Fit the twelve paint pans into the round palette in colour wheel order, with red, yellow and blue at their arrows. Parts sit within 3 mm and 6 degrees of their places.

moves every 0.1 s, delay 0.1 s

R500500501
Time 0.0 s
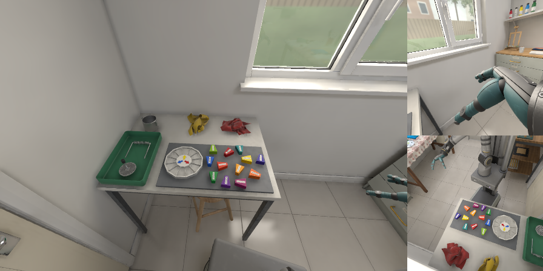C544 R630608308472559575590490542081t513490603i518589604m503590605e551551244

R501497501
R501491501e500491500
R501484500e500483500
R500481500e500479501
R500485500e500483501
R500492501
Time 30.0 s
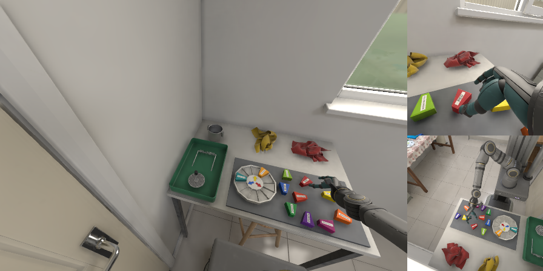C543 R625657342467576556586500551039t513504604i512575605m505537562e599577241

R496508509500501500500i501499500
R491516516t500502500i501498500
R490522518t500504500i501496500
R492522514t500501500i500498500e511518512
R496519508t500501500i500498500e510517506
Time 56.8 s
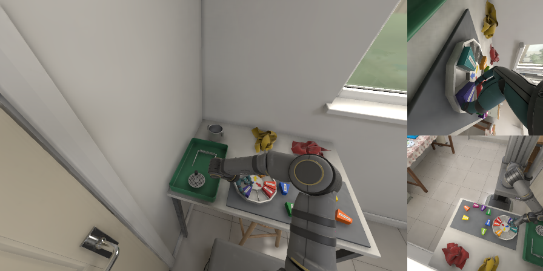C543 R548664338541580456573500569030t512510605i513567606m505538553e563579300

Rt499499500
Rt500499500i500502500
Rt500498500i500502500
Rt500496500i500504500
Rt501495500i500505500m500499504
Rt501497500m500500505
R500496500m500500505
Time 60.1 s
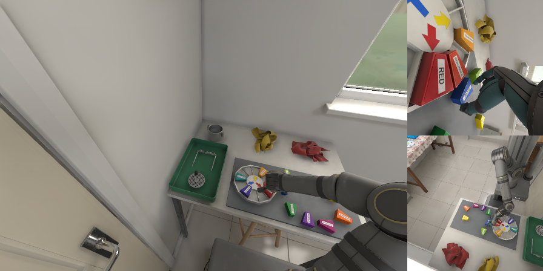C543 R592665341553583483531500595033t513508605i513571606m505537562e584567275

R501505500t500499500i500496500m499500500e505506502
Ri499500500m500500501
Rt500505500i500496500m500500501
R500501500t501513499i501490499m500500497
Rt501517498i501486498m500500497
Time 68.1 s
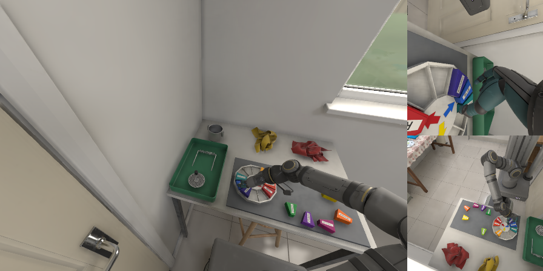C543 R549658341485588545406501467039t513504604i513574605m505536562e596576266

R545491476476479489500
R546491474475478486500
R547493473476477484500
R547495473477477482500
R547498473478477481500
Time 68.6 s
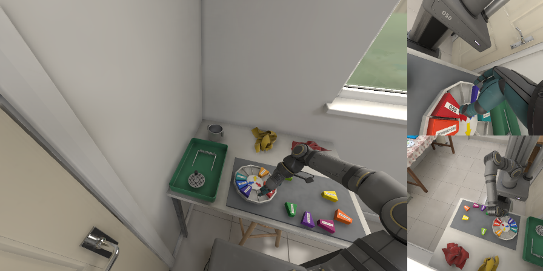C543 R568655329494599509421501439039t513504604i513574605m505536562e591574274

R547500472479478480500
R546502472481478479500
R544503472483478478500
R540504474485479478500
R534504478488482481500
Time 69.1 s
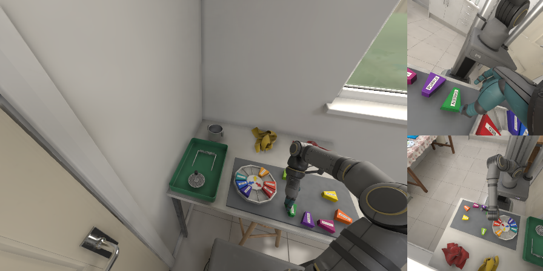C543 R589656316525595484445500417039t513504604i513574605m505536562e587574279

R526504483492486485500
R518502489495491490500
R510501494497495494500
R505501497
R502501498499499499500
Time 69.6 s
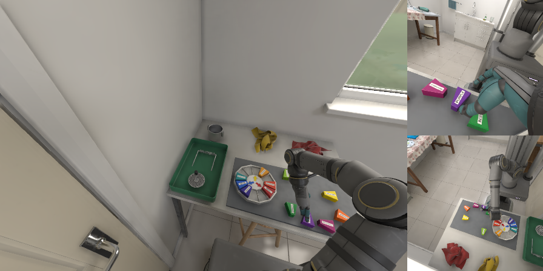C543 R599656310544587480459500409039t513504604i513574605m505536562e586573280

hold
hold
hold
R506507498t500501500
R511515495500499499500t500502500i500499500
R513521494t500506500i500494500
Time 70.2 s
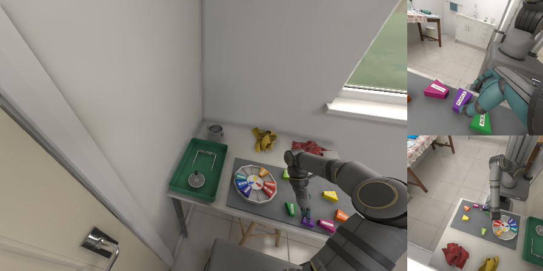C543 R600658309545587480460500408039t513504604i513574605m505536562e586574280

R510522495t500503500i500498500
R506518498t500503500i500497500
R503514499t500508500i500493500m500500499
R501509500t500504500i500495500m500500501
R500506500t500500501i500499500m500500501
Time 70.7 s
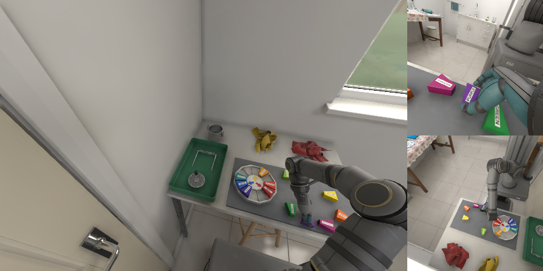C543 R603666308546587480460500408030t513509604i512568605m505536562e588578282

Rt500506500i501494500m500501500
Rt500513499i501489499m500500497
Rt500517498i501485498
Rm500500497
Rt500517498i501484498m500500497
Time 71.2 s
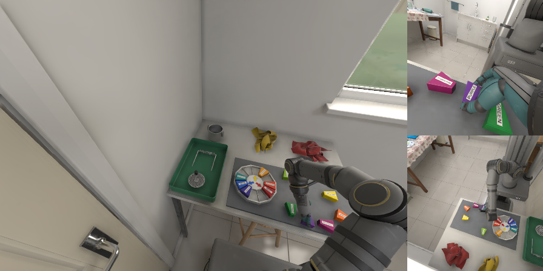C543 R603667308546587480460500408029t513510605i513567605m505537559e589578282

R500499500
R500492500m500500497
R500484500
R498475500
R495470502m500500498
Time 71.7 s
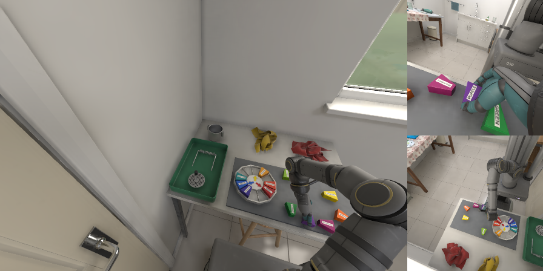C543 R603662308546587480461500408029t512510605i512567605m505537556e587575281

R485474507500499500500
R473482514500498500500
R457489522500497500500m500501498e489501514
R446492528500496500500
R438496532500496500500
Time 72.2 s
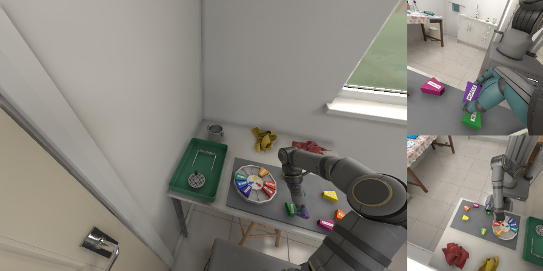C543 R590655315547587482464500407030t512510605i512567605m505538553e582573284

R436499533500495500500
R436504532500496501500
R440506530500496501500
R448508526500496500500
R458507521
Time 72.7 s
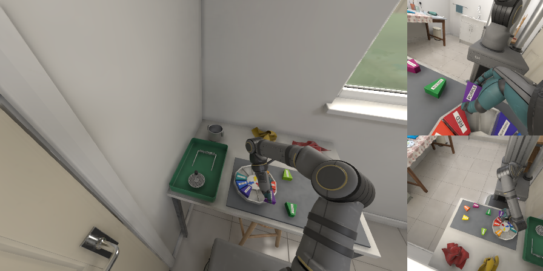C543 R563656328548587485470500405030t512510605i512567605m505538553e572580297

R471506514500498500500
R483503509
R493502504
R497500502
hold
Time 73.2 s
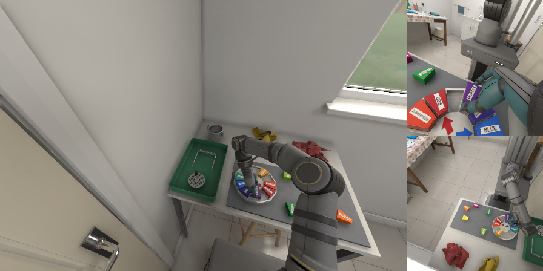C543 R555658332548586485471500404030t512510605i512567605m505538553e568584302

hold
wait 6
R502501499
R502503499
R502505499
R501506500
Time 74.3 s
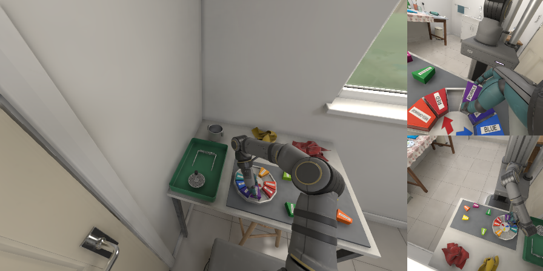C543 R556659332548587486471500404030t512510605i512567605m505538553e568584302

R500507500
R500507500
R500507500
R501506500
R501506500
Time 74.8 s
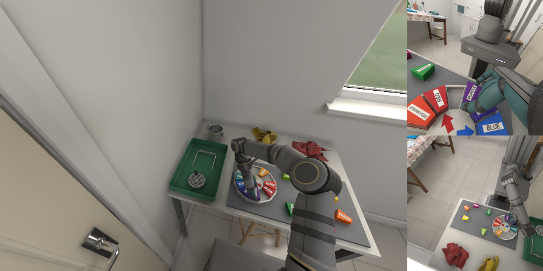C543 R555662332548586485471500404030t512510605i512567605m505538553e568586303

R501507500
R500507500
R500505500
R500503499
hold
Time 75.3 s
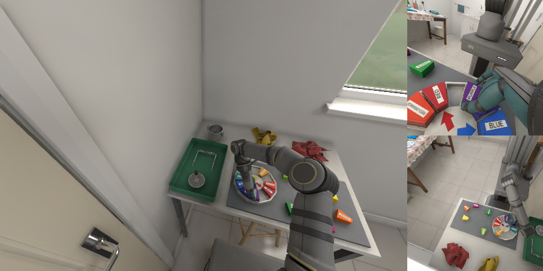C543 R555664332548587486471500404030t512510605i512567605m505538553e567587303

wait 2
R501500500t501509499i501492499
Rt500501500i500499500
Rt500499500i500501500
R500500500t500499500i500501500
Rt500498500i500502500
Rt500498500i500502500
Rt500495500i500506500m500499503
Rt500497500i500505500m500499506
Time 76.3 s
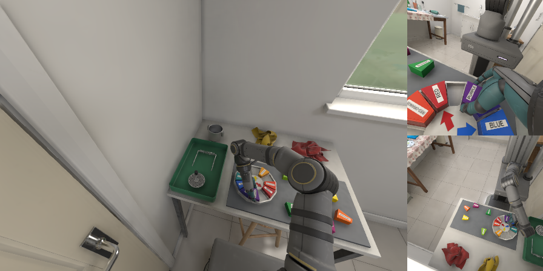C543 R555665332548587486471500404036t512506605i512572606m505537553e567588304

R501497500m500499507
R501491500m500500505
R503486499500501501500m500500504
R508483498501504502500
R516485495502510504500
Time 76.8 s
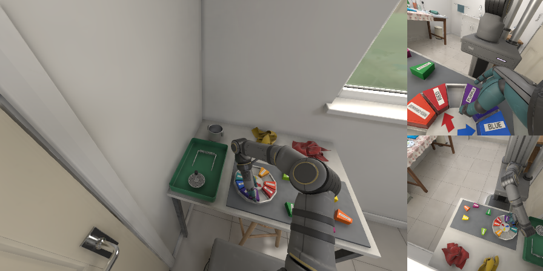C543 R556661332547587485470500405039t512504605i512575606m505536561e568585302

R529488493503518507500i501500500e529490480
R539491490505525510500
R548492488507530512500
R551492486508532512500
R553493486510533512500
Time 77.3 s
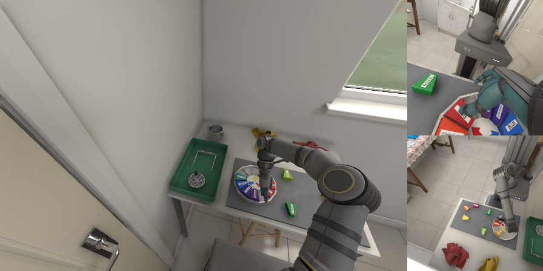C543 R572657328527594479438500421039t512504605i513575606m505536562e583581290

R552494485511533511500
R552495485512533510500
R552495485513533508500
R552496484513533507500
R552497484514533505500
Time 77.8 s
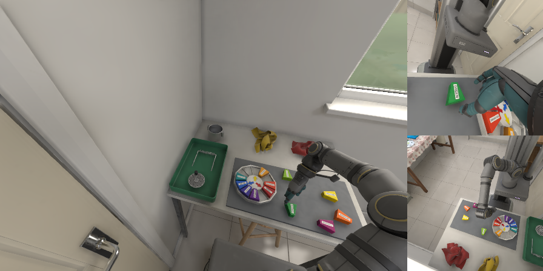C543 R593655322505599489408500461039t512504605i513575606m505536562e595577271

R551498484515533504500
R550499484515533502500
R550500484515533501500
R550501484515533499500
R549502484515533497500
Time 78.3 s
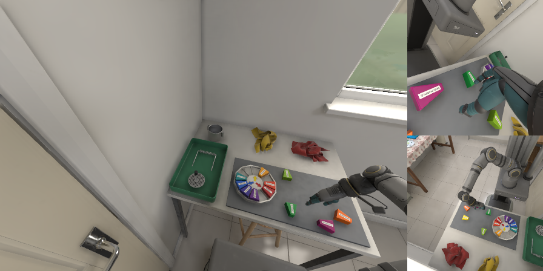C543 R615655315501599511401500510039t512504605i513575606m505536562e599576253

R548503484515533496500
R547503485514532495500
R543503486512530494500e498502467
R536503489510525494500
R527502491508519495500
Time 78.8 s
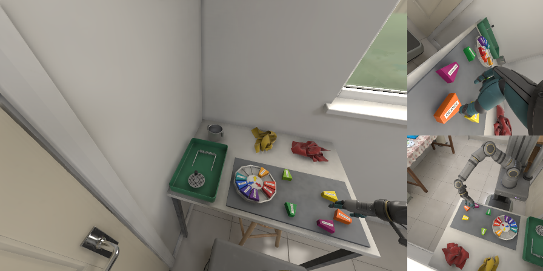C543 R635656310517595526416500554039t512504605i513575606m505536562e599577239

R517501495505512497500
R510501498503507498500
hold
R501500500
hold
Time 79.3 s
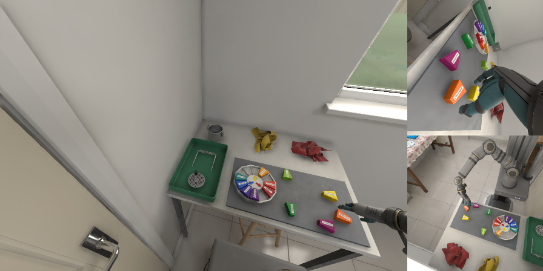C543 R640657308523593529423499563039t512504605i513575606m505536562e598577235

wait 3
R500500501
hold
R499500501
R499500501
hold
hold
R500508501i500499500
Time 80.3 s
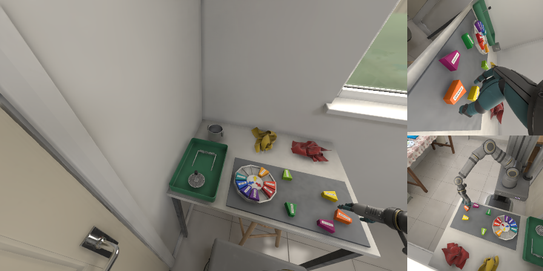C543 R640656308523593529422500563039t512504605i513575606m505536562e598577235

R499516501500501500500t501502500i500497500
R499522501t501501500i500499500
R499522501t501502500i500498500
R500518501t500507500i500493500m500500499
R500514500t500503500i500496500m500500501
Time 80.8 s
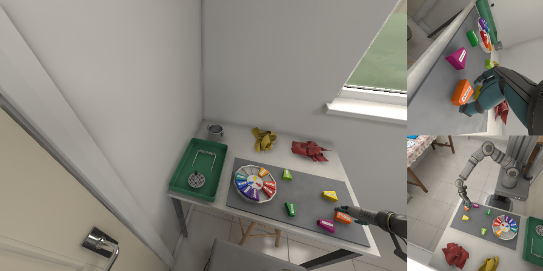C543 R640664309523593529423499564034t513507605i513571606m505536562e601581236

R500509500t500507500i500496500m500500501
R499506500t500499500i500499500
Rt500505500i500493500m500500499
Rt501511499i501487498m500500497
Rt501515498i501485497
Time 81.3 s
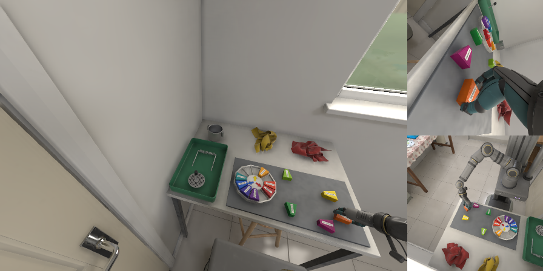C543 R640667309523593529423500564030t512509605i513566605m505536561e601582236

Ri501487498m500500497
Rt501517498i501485498m500500497
R500499501
R500492501t502516498m500500497
R500483501
R499475501500501500500
R497471503500503500500t501516498m500500498
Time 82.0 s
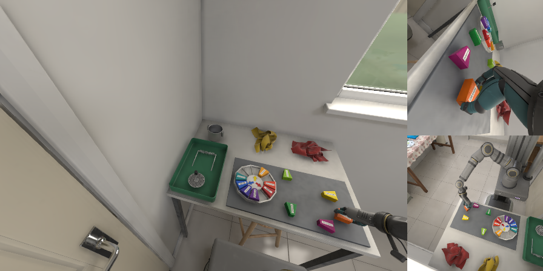C543 R640664309523593529423500564029t513509604i513567605m505537556e600579235

R491476507500509500500
R483483512500516500500
R474490519500525500500m500501499
R467494524500532500500
R463496527500536500500
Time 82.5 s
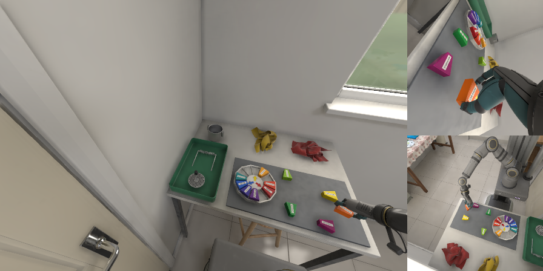C543 R633655313529593523439500579030t513509604i512567605m505537554e591568235

R461497528500537500500
R461497527500537500500
R462498527500537500500
R465499525500535500500
R468499524500533500500
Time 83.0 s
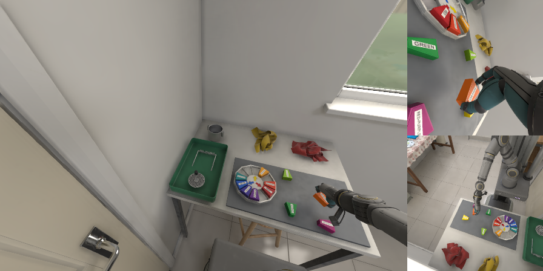C543 R617654324536593504490500600030t513510604i512567605m505537553e577556247

R472498523500531499500e464486543
R473497523501529499500e472493535
R472499522500530500500e486500529
R469501523500531500500
R466503524500534500500
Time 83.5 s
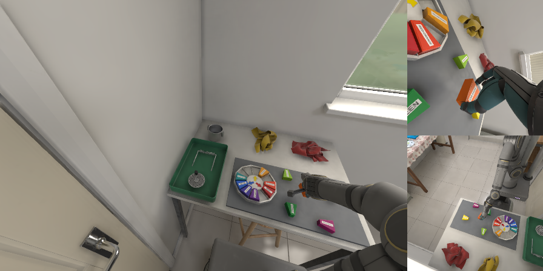C543 R605654334535593488536499593030t513510604i512567605m505537553e568553263

R464504526500536500500t500516498m500500499
R463504527500537501500
R463505526499538501500
R464505525499537500500
R466506524499536500500
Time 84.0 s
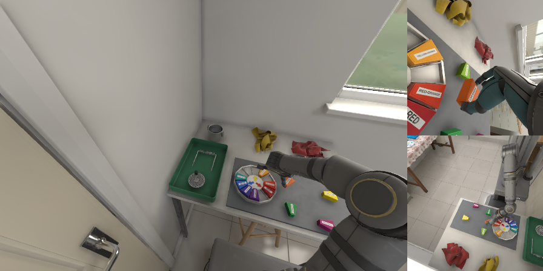C543 R589656345522593471579500561030t513510604i512567605m505537552e571564282

R470505521499531499500
R476504517500525499500
R484502511500517499500
R491501507500510500500
R496500503500505500500
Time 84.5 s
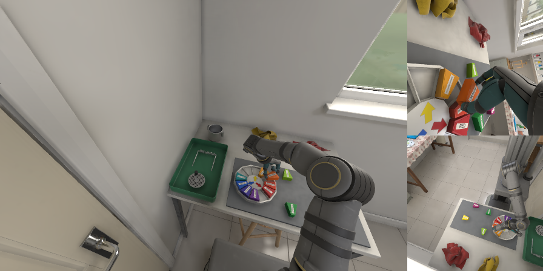C543 R577658352510593464597499525030t512510604i512567605m505537552e568574295

hold
R500500500
hold
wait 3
R502499499
hold
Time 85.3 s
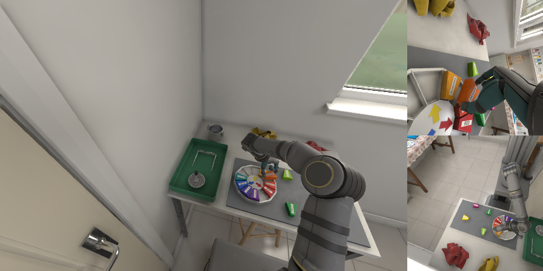C543 R576658353509593464597499523030t512510604i512567605m505537552e568575296

hold
hold
hold
R500501500
R500503500
R500505500
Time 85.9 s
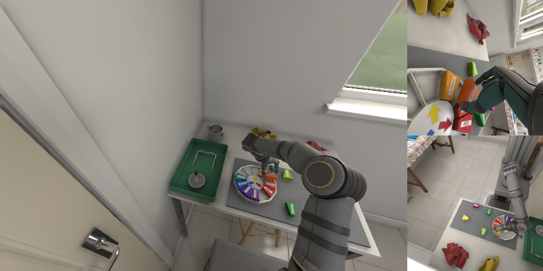C543 R577658353509593464597499523030t512510604i512567605m505537552e568575296

R500506500
R500507500
R500507500
R500507500
R500506500
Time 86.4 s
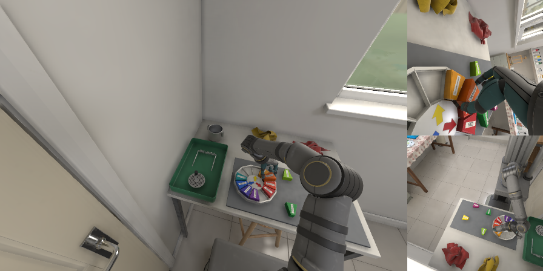C543 R576661353509593464597499523030t512510604i512567605m505537552e568577297

R501506500
R501507500
R501507500
R500506500
hold
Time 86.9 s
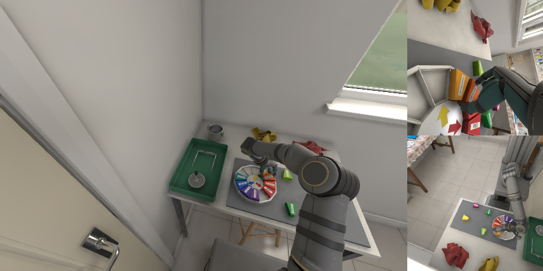C543 R576664353509593464597499523030t512509604i512567605m505537552e568578298

hold
hold
R501500499t500514499i502486498
R501501499t500506500i501494500
Rt500499500i500501500
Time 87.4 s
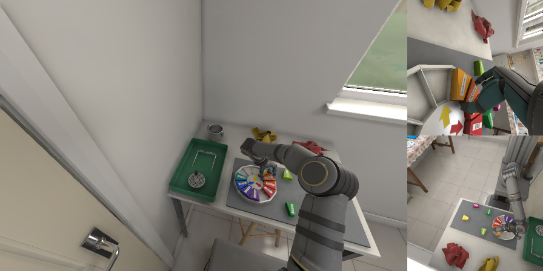C543 R576665353509593464597499523031t512509605i513567605m505537552e568578298

hold
Rt500499500i499502500
Rt500498500i499502500
Rt500496500i500505500m500500501
Rt500495500i500506500m500499505
Rt501498500
R500497500i500502500m500500505
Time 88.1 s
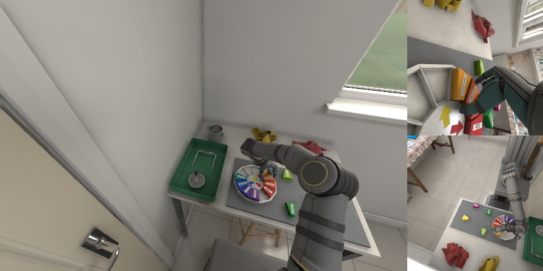C543 R576665352509593464597499523039t512503605i512574606m505537555e568578298

R500491500m500500505
R501486499500499500500m500500504
R503483497502496501500m500500503
R507484493504490502500
R512488488506482503500
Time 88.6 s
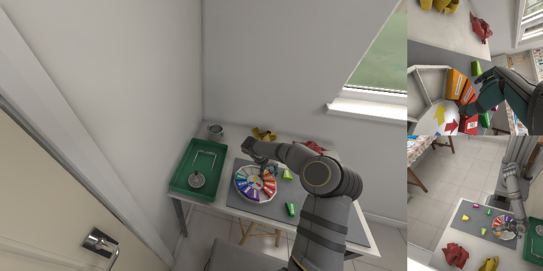C543 R577661352510593465597500525039t513504605i512575606m505536562e569574294

R516492482508475503500
R519493479510470505500
R520494477510467506500e502464446
R520494477509467507500
R519496478508468508500
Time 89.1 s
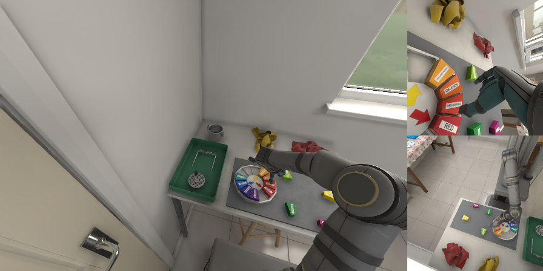C543 R584657345514598483579499562039t513504605i512575606m505537562e570558274

R519496479507470508500
R518497480506471509500
R517497481505472509500
R517497483505472509500e493494484
R517498483503473509500e497498492
